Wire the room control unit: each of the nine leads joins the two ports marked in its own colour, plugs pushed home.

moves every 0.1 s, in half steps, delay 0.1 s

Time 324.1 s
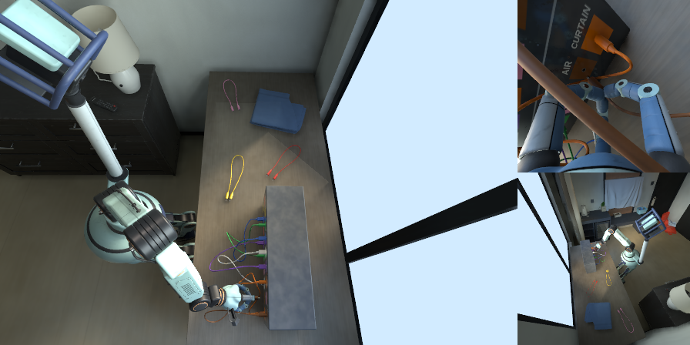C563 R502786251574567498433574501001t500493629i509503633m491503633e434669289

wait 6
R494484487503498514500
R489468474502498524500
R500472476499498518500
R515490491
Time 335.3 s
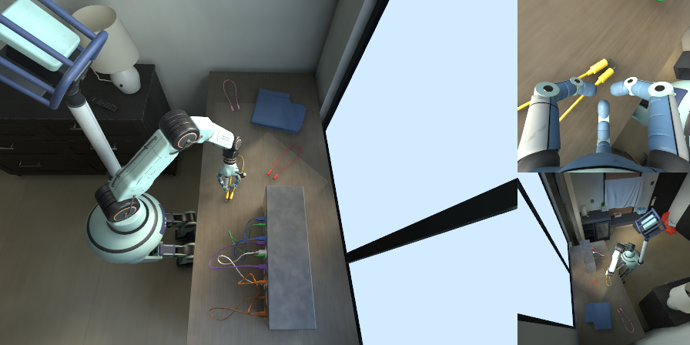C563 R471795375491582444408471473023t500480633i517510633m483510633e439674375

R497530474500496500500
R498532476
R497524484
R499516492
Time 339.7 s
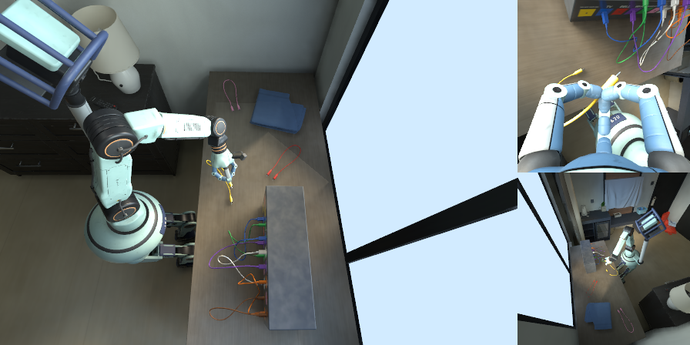C563 R476740363521588457438478425001t500490633i505502630m493506634e407641347

R511382482507470495500
R510382486507470495500
R506380491505470495500
R505380495505472493500
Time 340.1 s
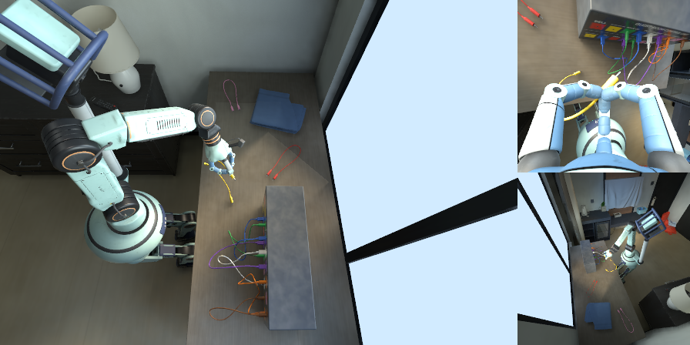C563 R478714360534588468456485411001t500490633i505502630m493506634e390636334

R506380499505474493500
R505378503505476493500
R503378506505476493500
R503372506503476493500
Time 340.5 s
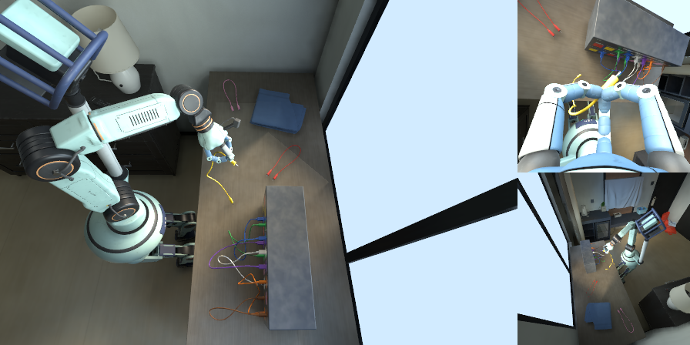C563 R479687360544587479473490404001t500490633i505502630m493506634e379635327

R505368503502478491500
R505368503500482490500
R506368499497484486500
R519372484495488483500
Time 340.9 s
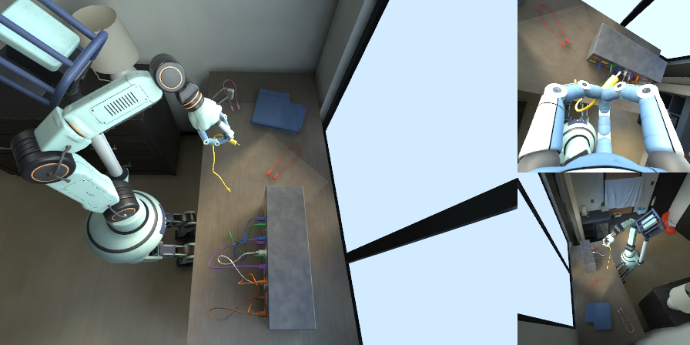C563 R480655360554583488490492401001t500490633i505502630m493506634e377635326

R534378465490490479500
R543380457485494476500
R545380455485498474500
R545382455485500472500
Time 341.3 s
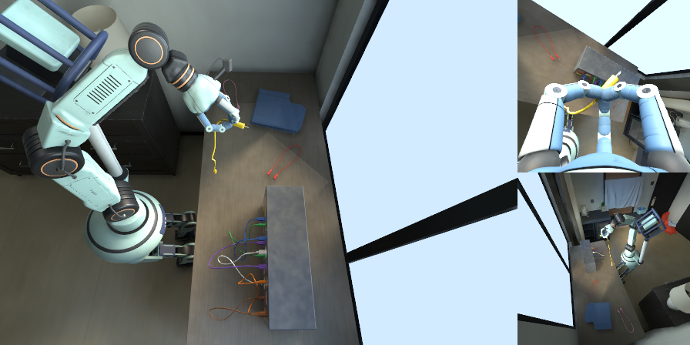C563 R486631353566574485493486401001t500490633i505502630m493506634e381635329

R546386451482500471500
R556404439482504471500
R568428426481508473500
R578462416480512479500
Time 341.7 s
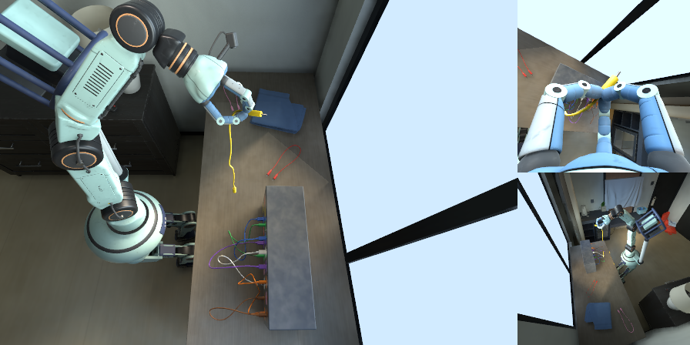C563 R497608341579557476489476404001t500490633i505502630m493506634e391636335

R585486409480514481500
R586500405482514481500
R584502403482512481500
R586502403482512481500
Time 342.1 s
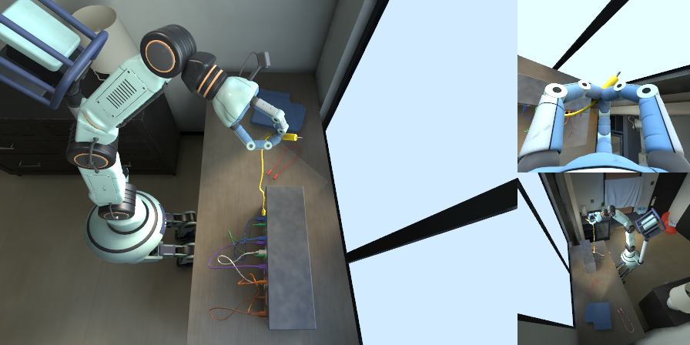C563 R516603319583540461475464410001t500490633i505502630m493506634e402638336

R586502405484512481500
R584504407484510481500
R577502412484510481500
R562502428486508480500
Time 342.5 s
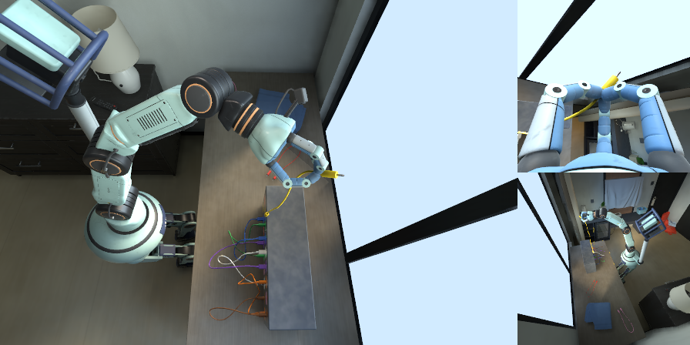C563 R533602299584524451463458417001t500490633i505502630m492506634e413642333

R551502444488506482500
R544502451488506482500
R542502454489506484500
R540502454489504484500
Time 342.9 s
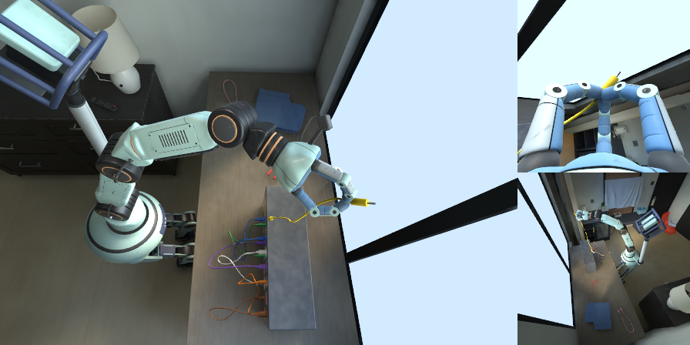C563 R543602288584509446454457422001t500490633i505502630m492506634e419645330

R537502457491502485500t500507495i494497496m510493492
R522500474494502491500
R508500490
hold
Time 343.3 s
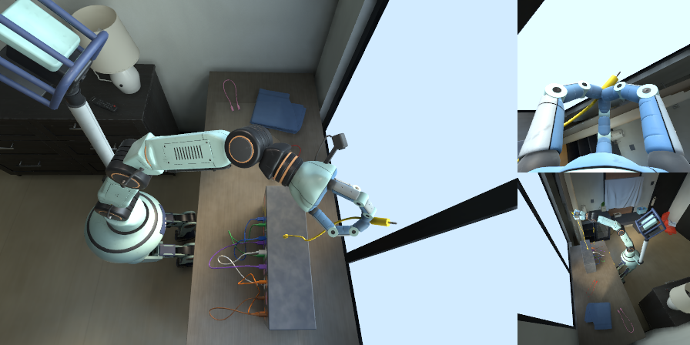C563 R548602282583501445450457425001t500490633i505502630m492506634e423647328

hold
hold
hold
hold
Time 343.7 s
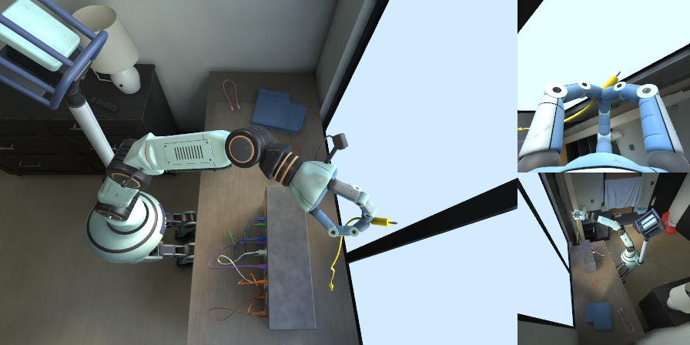C563 R548602282583501445450457425001t500490633i505502630m492506634e423647328

hold
hold
hold
R502532498
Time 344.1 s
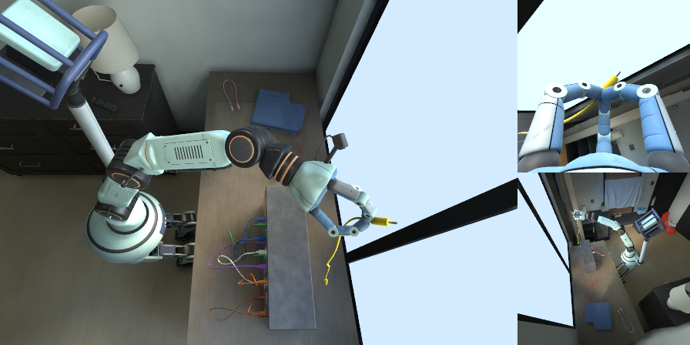C563 R548602282583501445450457425001t500490633i505502630m492506634e423647328

R500564500
R483580515500500502500
R465584533501500506500
R452582546503498506500t500508495i493497496m511492491
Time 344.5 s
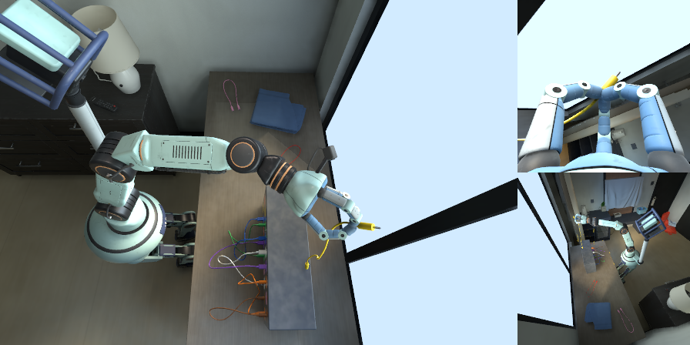C563 R545618285583502445451456425001t500490633i505502630m492506634e410641332

R447580553503496506500t500509494i492496495m512492490
R445580553503496506500t500510493i491495493m513491488
R445580553i490495493m514491488
R445578555500496502500
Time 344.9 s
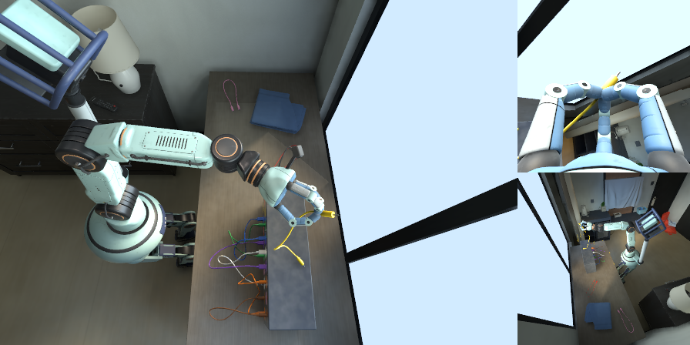C563 R534633295585505447454456423001t500490633i505502630m493506634e397637335

R445578555500494502500
R445580553500494502500
R448582550499492504500
R459590544498492511500
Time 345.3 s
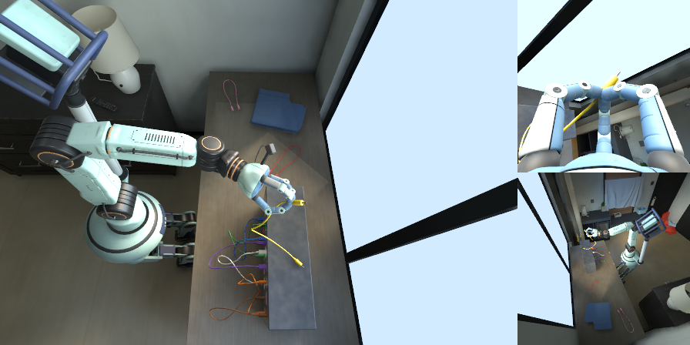C563 R522650307587506451458455421001t500490633i505502630m493506634e384635335

R468596536497494517500
R475598531496494521500
R477600529496492523500
R477602529498492525500
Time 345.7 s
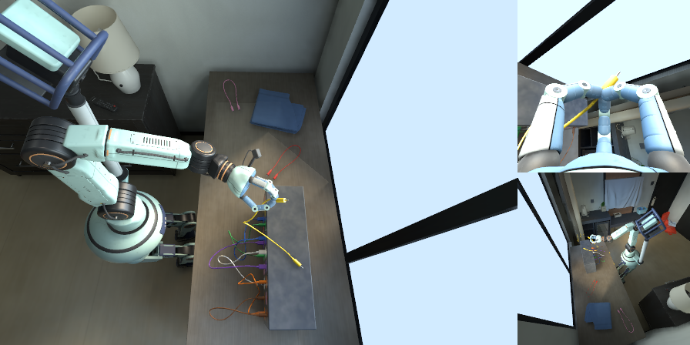C563 R515674316588516456470447421001t500490633i505502630m493506634e379635334

R475602529498494525500
R475602529497494525500
R475604529497492525500
R475600529497492525500
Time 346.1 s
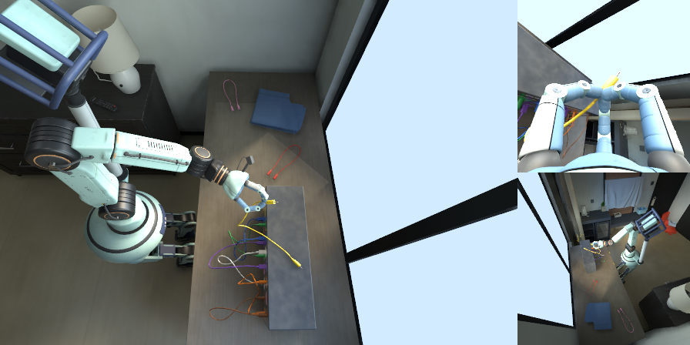C563 R510694322586529459482442421001t500490633i505502630m493506634e381635333

R473600527497492525500i491496494m513491489
R473600527497492525500i490495493m514491488
R473600527497492525500i491496494m513491489
R470598526497492525500t500509494i492496495m512492490
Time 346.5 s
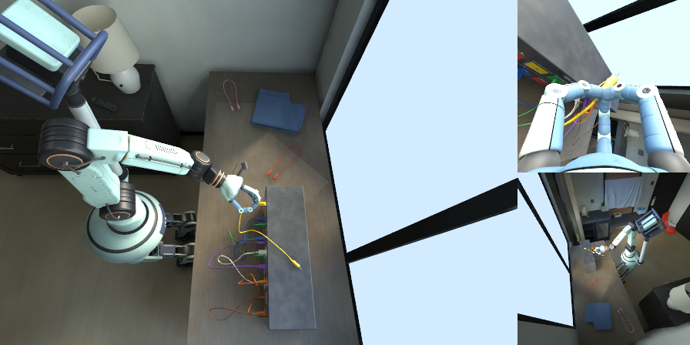C563 R504716328582543463498437422001t500490633i505502630m493506634e387635334

R470602526495492527500t500508495i493497496m511493491
R472602524495492527500t500508494i493497495m511492490
R473602519495492527500m511492491
R480598514495492527500
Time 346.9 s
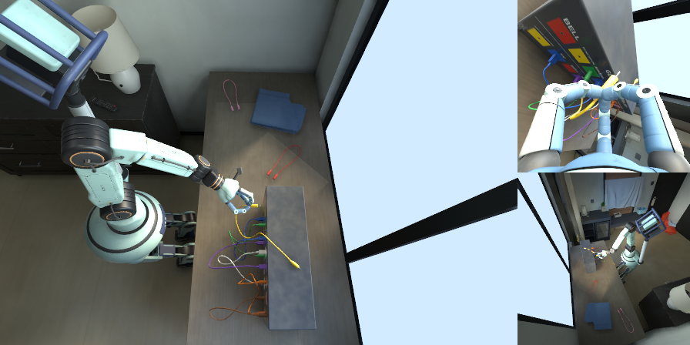C563 R498739333574557466515436425001t500490633i505502630m493506634e396637337

R487590508495494525500
R496578501495496519500i493497496
R508560497497496515500
R517536495
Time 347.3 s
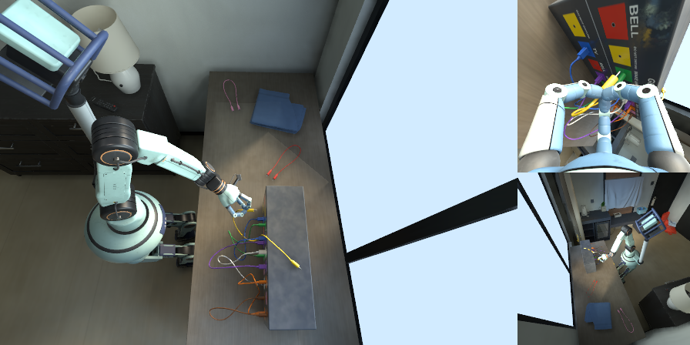C563 R496758335566567466528436429001t500490633i505502630m493506634e410642341

R522518496
R516506497
hold
hold
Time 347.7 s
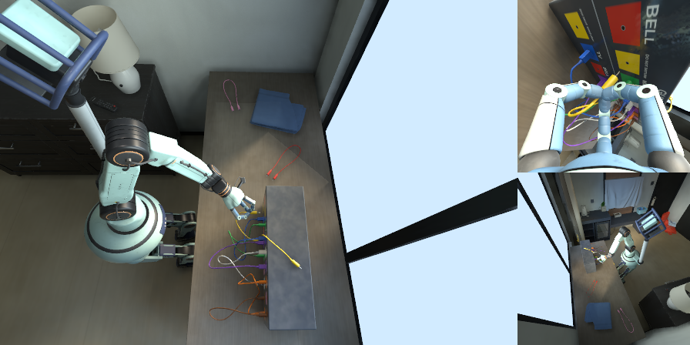C563 R499762334564569466530437429001t500490633i505502631m493506634e416644342

hold
hold
hold
hold
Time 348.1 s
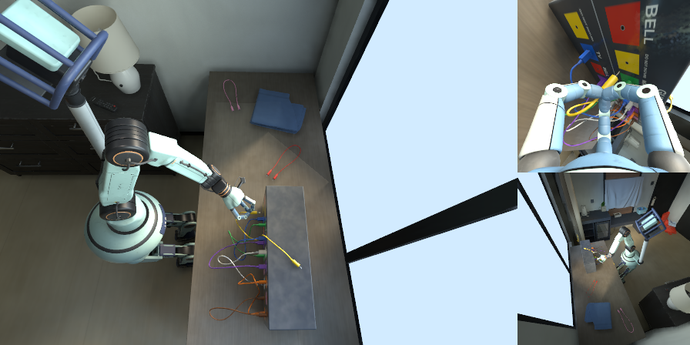C563 R499762334564569466530437429001t500490633i505502631m493506634e416644342

hold
hold
hold
hold
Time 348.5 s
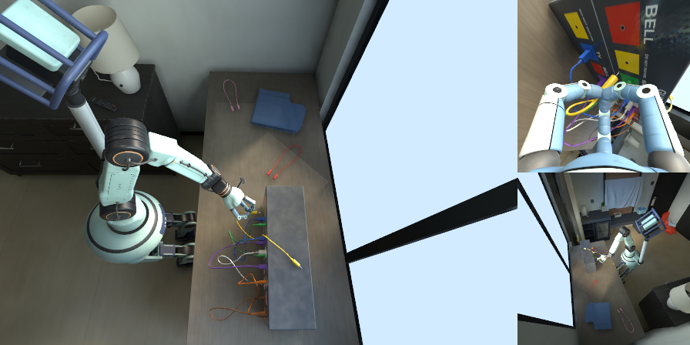C563 R499762334564569466530437429001t500490633i505502631m493506634e416644342

hold
hold
hold
hold
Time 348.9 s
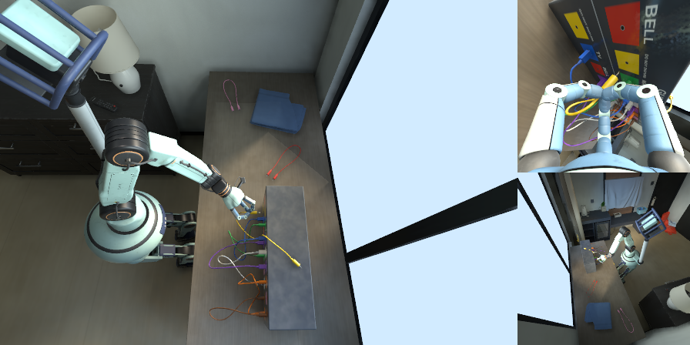C563 R499762334564569466530437429001t500490633i505502631m493506634e416644342

R502500502
R514500501
R527500501502500502500
R524500500
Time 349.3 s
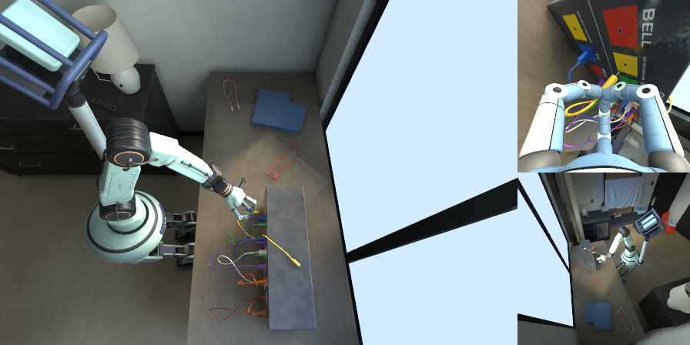C563 R501762334564569466530437429001t500490633i505502631m493506634e417645342

R516500499
R510500500
R510500500
R510500500
